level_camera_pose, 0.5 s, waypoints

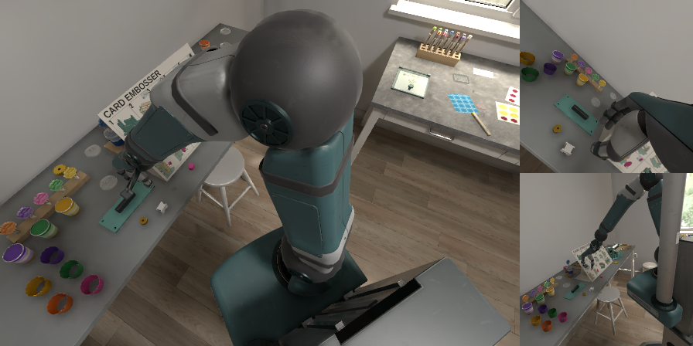R -320 563 326, -1 100 0, -88 -1 48, 33, tips 15 22 125, 24 70 125, 7 71 126. Base. Head -28 58. Camera 1618, 0 85 53, 100 0 0
R420641332499600500412499548033t500500500i500500500m500500500 B500500500 E500500

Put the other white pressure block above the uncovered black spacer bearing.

R417653336499600501413498549033m500501500
